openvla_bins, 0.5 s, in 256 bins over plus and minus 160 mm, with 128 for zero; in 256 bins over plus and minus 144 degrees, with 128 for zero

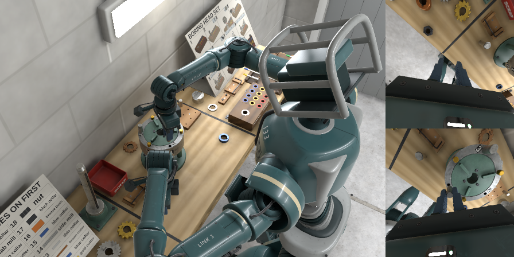R -81 19 1324, 1 65 76, -44 -68 59, 14. L -82 221 1158, 0 65 76, 0 -76 65, 30. Base. Camera 1219, 0 -65 -76

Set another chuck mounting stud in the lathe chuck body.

128 134 131 128 127 127 1 128 128 128 128 128 128 69 128 128 128
